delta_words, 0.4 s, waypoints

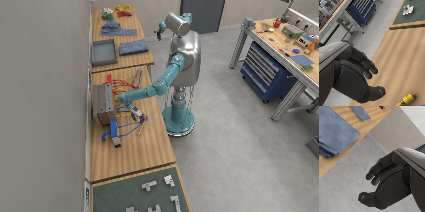R -25 1068 1935, 0 100 0, -24 0 97, 28, tips 15 26 124, 21 68 125, 4 68 125. L -190 1124 809, -1 100 -7, -93 2 36, 28, tips 15 -25 124, 21 -68 125, 4 -69 125. Base. Camera 1305, -2 76 65, 100 2 0

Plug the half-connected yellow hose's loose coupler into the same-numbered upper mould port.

R right 0t500500500i500500500m500500500 L left 2 down 97 near 10 tipaway 0 open 1t500500500m500500500 B500500500
